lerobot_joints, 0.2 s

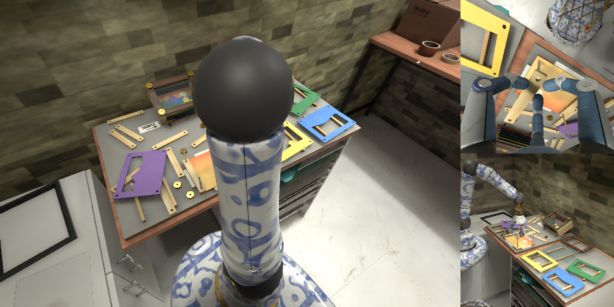R joints -2 8 -44 121 6 51 -125, 338 -230 116, 1 -4 -100, 16 99 -4, 23, tips 0 -23 133, 15 10 132, -15 10 131. Torso joints 544. Base. Camera 0 103 663, 50 -40 -77, -63 -78 0
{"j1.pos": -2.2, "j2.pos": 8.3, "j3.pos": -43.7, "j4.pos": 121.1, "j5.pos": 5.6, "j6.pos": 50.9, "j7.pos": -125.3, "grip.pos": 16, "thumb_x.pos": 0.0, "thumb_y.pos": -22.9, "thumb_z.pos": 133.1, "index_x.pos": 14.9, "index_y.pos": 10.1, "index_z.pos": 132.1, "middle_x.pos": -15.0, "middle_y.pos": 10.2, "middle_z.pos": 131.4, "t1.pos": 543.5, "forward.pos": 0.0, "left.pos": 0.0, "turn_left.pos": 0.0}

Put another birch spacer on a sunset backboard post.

{"j1.pos": -2.0, "j2.pos": 8.4, "j3.pos": -43.5, "j4.pos": 122.0, "j5.pos": 5.8, "j6.pos": 49.5, "j7.pos": -126.0, "grip.pos": 6, "thumb_x.pos": 0.0, "thumb_y.pos": -19.8, "thumb_z.pos": 131.5, "index_x.pos": 14.1, "index_y.pos": 8.2, "index_z.pos": 130.9, "middle_x.pos": -14.5, "middle_y.pos": 8.2, "middle_z.pos": 130.8, "t1.pos": 543.5, "forward.pos": 0.0, "left.pos": 0.0, "turn_left.pos": 0.0}
